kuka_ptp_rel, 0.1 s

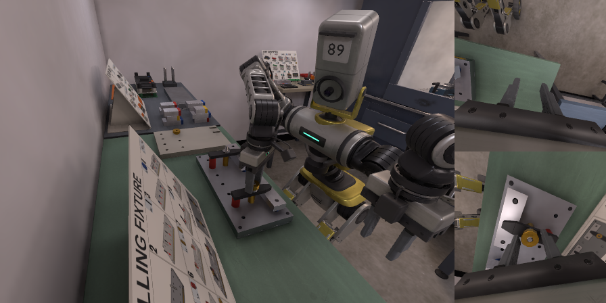R joints 133 -7 -117 72 -39 79 125, 408 86 67, 0 0 -100, 87 49 0, 42. L joints 151 75 -118 107 -66 115 29, 329 376 119, 0 0 -100, 8 100 0, 42. Torso joints 240. Base. Camera 722 474 449, -43 -75 -50, -88 47 6

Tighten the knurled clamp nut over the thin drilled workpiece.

R: PTP_REL {A1 -1.58, A2 0.66, A3 2.26, A4 0.04, A5 -2.57, A6 1.24, A7 -11.38}
